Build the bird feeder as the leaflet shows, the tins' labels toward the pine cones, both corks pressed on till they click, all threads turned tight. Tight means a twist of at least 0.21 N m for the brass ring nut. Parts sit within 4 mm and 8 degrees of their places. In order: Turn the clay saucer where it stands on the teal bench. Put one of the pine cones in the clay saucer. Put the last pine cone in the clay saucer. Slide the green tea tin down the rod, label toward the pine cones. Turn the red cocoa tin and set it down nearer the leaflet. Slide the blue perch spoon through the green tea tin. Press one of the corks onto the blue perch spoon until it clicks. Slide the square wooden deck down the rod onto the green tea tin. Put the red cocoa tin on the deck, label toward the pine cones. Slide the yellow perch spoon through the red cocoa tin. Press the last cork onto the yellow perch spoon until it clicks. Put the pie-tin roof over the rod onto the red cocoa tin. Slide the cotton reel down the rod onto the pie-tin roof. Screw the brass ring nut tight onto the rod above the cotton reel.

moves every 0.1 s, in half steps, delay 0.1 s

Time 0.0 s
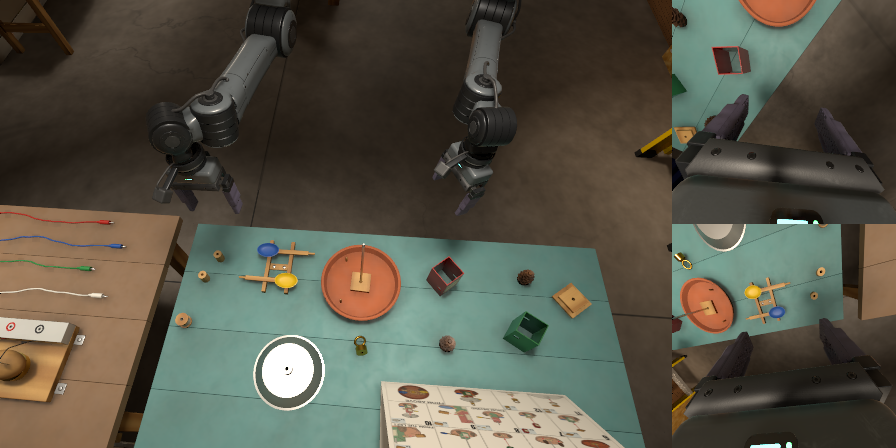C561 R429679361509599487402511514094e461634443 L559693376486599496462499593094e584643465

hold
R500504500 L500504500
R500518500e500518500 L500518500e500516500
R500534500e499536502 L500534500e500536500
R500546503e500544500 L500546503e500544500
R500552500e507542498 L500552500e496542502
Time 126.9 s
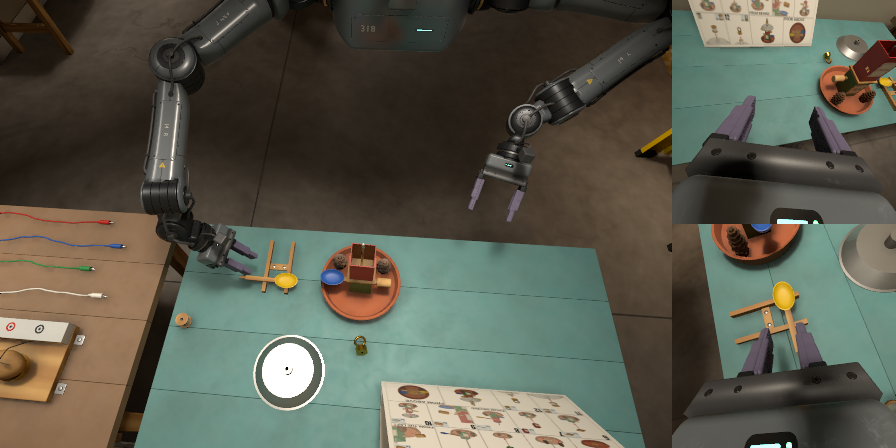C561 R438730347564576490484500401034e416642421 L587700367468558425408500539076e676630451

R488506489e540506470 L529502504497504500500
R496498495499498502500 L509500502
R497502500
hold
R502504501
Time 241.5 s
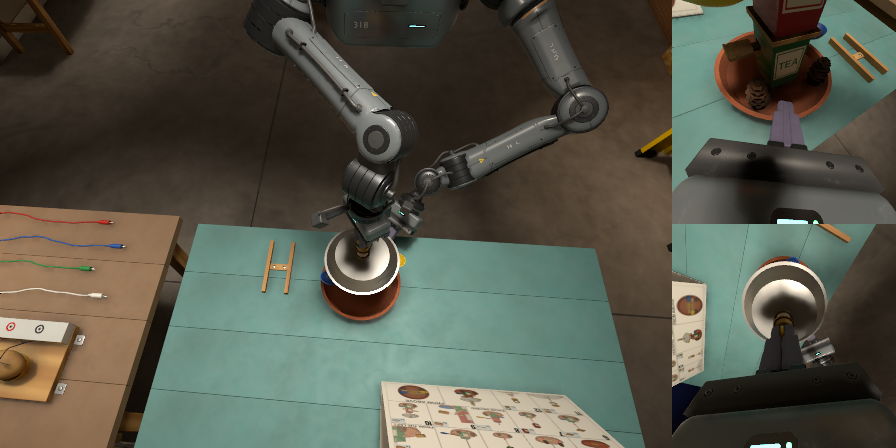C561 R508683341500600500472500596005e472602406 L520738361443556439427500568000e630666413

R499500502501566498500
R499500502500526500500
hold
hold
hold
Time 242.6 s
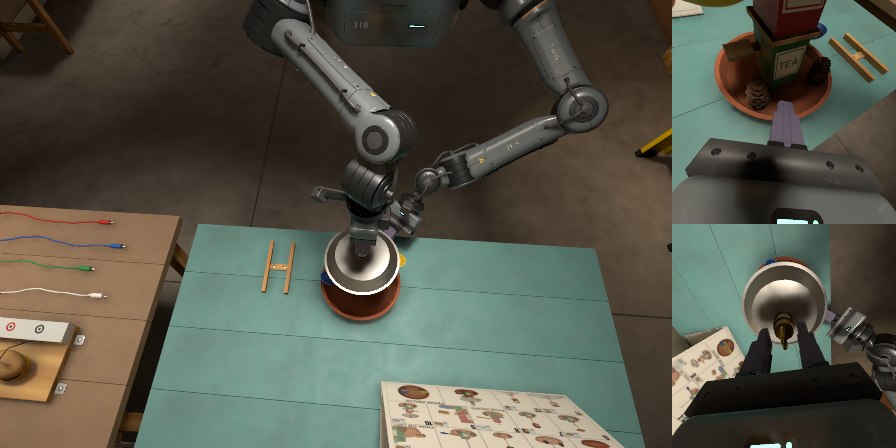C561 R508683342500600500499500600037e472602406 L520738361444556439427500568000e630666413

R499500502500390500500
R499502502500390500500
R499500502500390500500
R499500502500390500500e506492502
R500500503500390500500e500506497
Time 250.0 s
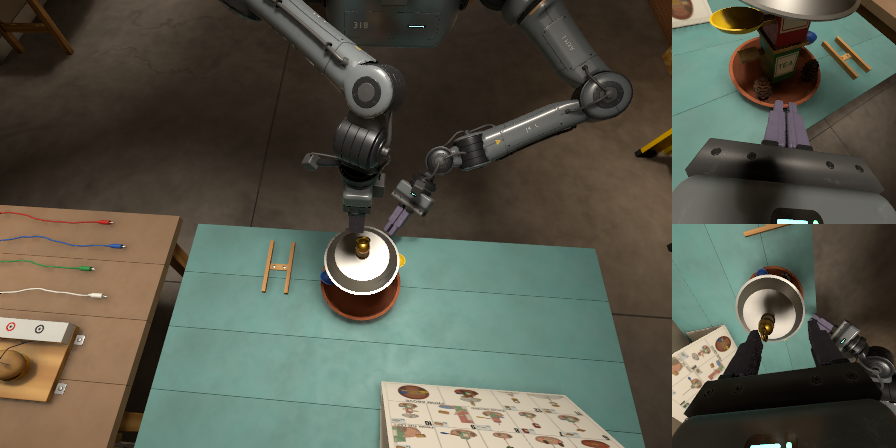C561 R504670357500600499510501599076e453585415 L530725373444558440427500568006e644658419

R473482594503500500510e431462543 L539482568500500500540
R477486578 L536484566500500500539
R484490555 L536488566500500500540
R491496528 L537486564499500502531
L537488562500500500528
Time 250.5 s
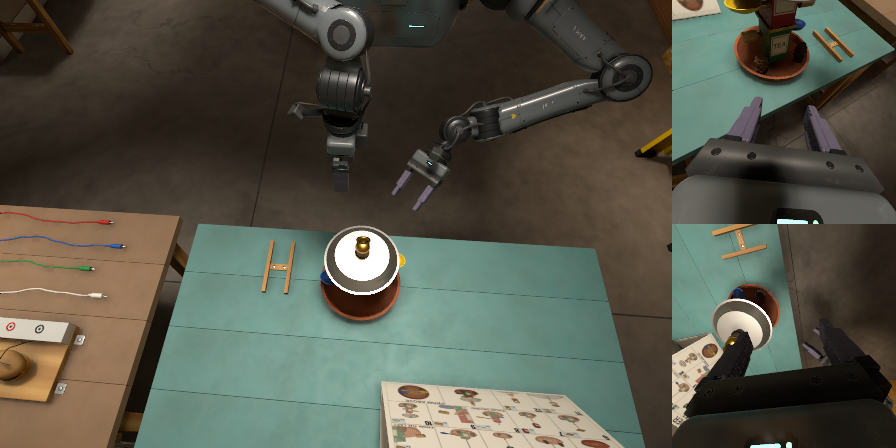C561 R498666377501600500510500599094e440580423 L540720392444558440427500568073e656656432

L529490551500500500500
L522492538
L510494520
R500500500
hold
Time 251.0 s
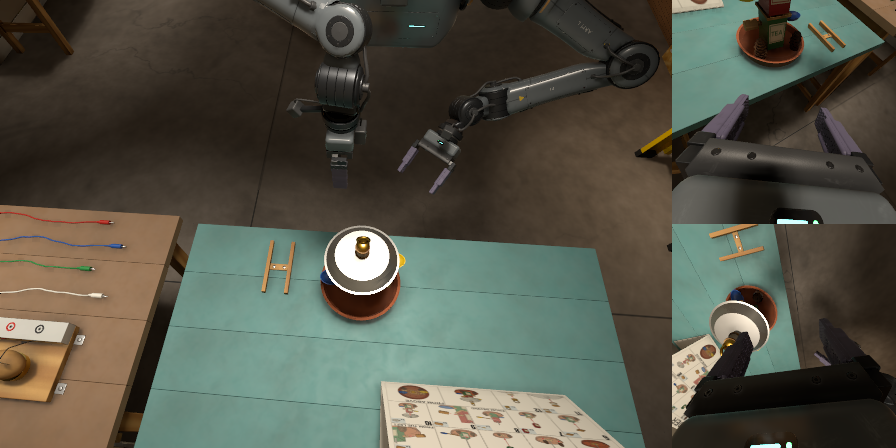C561 R498666378501600500510500599094e440580423 L546718402444558440427500568094e660656439

hold
hold
hold
R501500498
hold
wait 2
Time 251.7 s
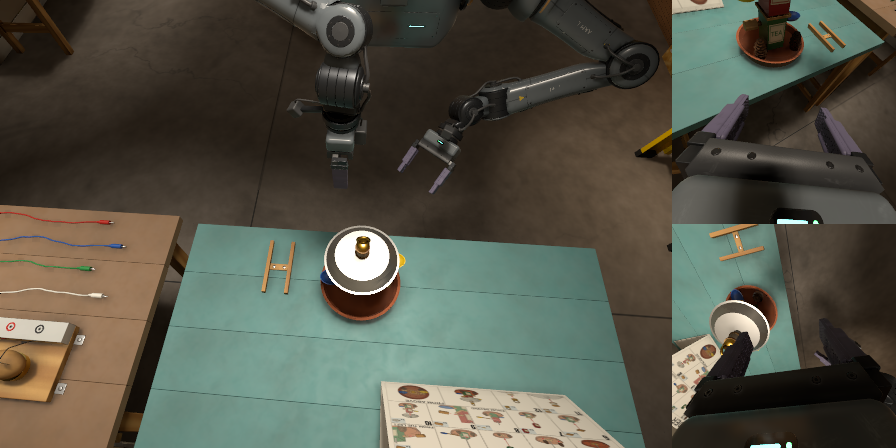C561 R498666378501600500510500599094e440580423 L546718402444558440427500568094e660656439

hold
hold
hold
hold
hold
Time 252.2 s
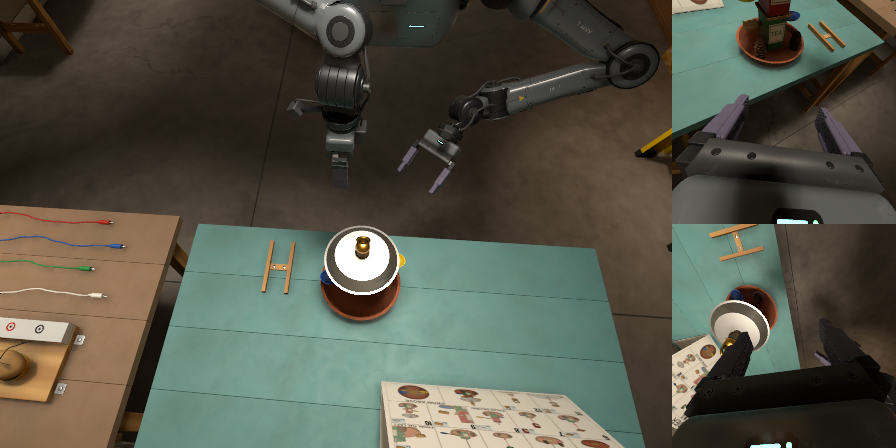C561 R498666378501600500510500599094e440580423 L546718402444558440427500568094e660656439

hold
hold
hold
hold
hold
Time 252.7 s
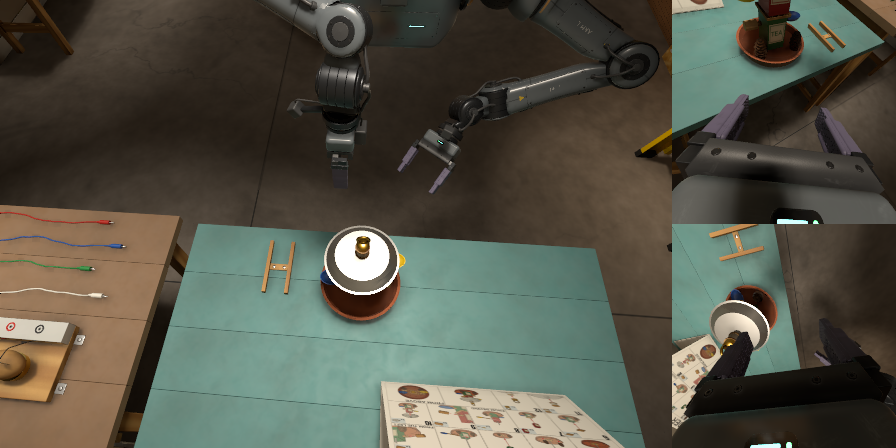C561 R498666378501600500510500599094e440580423 L546718402444558440427500568094e660656439

done
